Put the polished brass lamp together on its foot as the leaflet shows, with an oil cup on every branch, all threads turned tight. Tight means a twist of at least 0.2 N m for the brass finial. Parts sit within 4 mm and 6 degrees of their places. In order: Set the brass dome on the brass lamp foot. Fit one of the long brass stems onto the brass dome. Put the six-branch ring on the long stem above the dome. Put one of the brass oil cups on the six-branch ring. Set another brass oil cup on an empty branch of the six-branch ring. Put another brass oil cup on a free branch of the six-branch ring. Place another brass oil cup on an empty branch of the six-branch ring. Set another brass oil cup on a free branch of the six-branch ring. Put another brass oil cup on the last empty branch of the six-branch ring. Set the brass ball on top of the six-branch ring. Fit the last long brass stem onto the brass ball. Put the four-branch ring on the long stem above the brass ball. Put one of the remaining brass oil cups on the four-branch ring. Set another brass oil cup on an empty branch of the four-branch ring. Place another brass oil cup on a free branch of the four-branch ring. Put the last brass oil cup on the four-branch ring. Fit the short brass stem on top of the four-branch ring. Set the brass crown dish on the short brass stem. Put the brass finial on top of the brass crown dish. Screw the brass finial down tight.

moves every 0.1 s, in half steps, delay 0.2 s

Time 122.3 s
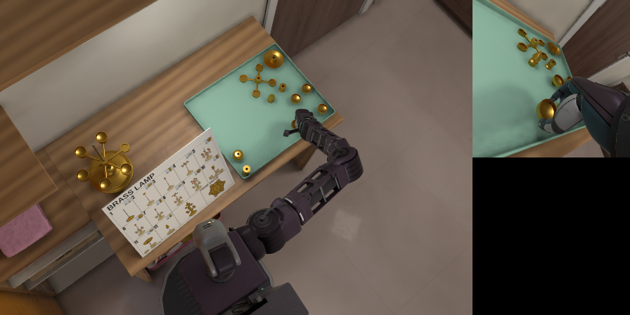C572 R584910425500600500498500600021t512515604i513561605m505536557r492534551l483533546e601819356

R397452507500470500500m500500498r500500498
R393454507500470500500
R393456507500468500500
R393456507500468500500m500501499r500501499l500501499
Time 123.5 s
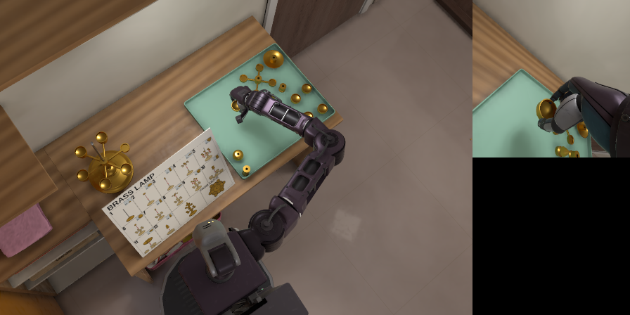C572 R520879428500600500438500578021t513516605i513561605m505537553r491535547l482535543e584817371

R390482471501468503500
R392488463500468500500
R394492457500468500500
R397496452500470500500e436500523
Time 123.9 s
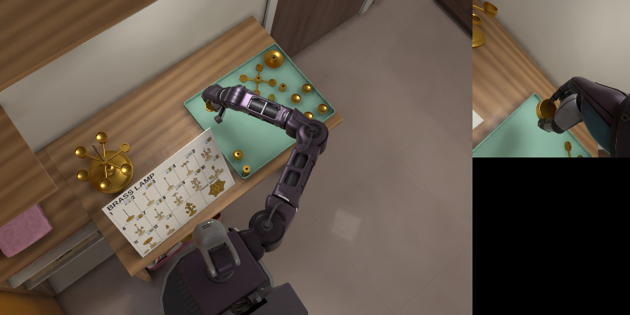C572 R501875424500600500423500564021t513516605i513561605m505537553r491535547l482535543e575818376

R398500448500470500500e431502521
R398500448500470500500e428504517
R398502448499470502500e425508514
R397500447501468503500e420508511
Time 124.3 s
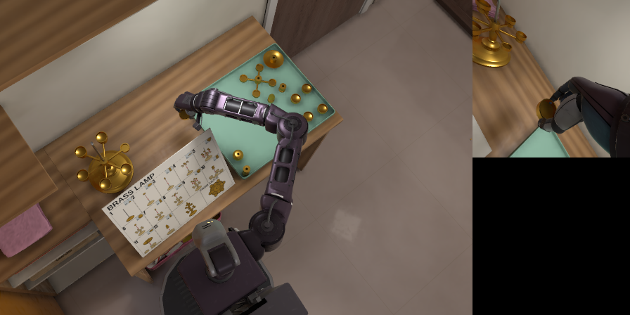C572 R479875414500600500411500545021t513516605i513561605m505537553r491535547l482535543e561819381

R397500447502468501500e418508506
R397500447500470500500e411508501
R397500447500470500500e408510494
R398500448502470501500e404512488
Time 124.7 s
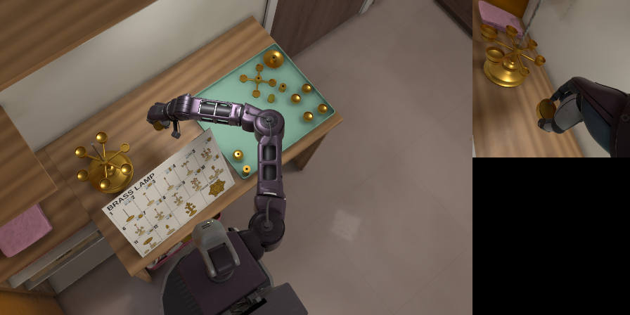C572 R457875403500600500403500524021t513516605i513561605m505537553r491535547l482535543e544820383

R407508452502472501500e414516482
R426520461499478502500e423520480
R451534473499484502500
R475540486
